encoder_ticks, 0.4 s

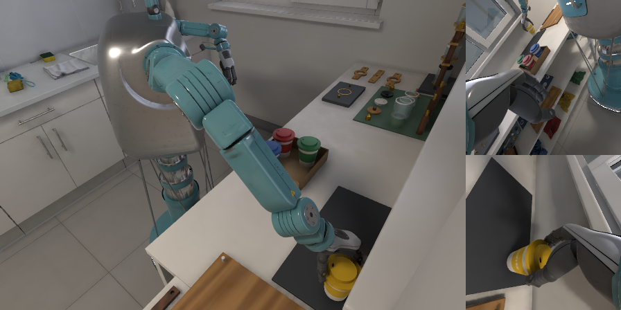R joints -13 109 -47 78 49 18 47, 333 -710 118, 2 -26 -97, 100 4 1, 78, tips 16 1 125, 21 94 126, 4 94 126. L joints 22 76 -29 129 95 -60 -41, 327 247 164, 0 0 -100, -18 98 0, 29, tips 15 -25 124, 21 -69 125, 4 -69 125. Torso joints 328. Base. Camera 53 -985 743, 16 76 -63, 96 -27 -7
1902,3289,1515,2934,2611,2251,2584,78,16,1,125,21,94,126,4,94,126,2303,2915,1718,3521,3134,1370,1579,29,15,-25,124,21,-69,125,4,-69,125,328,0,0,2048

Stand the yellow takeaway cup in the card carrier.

2296,3348,1290,3194,2724,2043,2403,63,15,10,126,21,89,127,4,91,126,2302,2916,1718,3520,3134,1370,1578,30,15,-25,124,21,-69,125,4,-69,125,328,0,0,2048
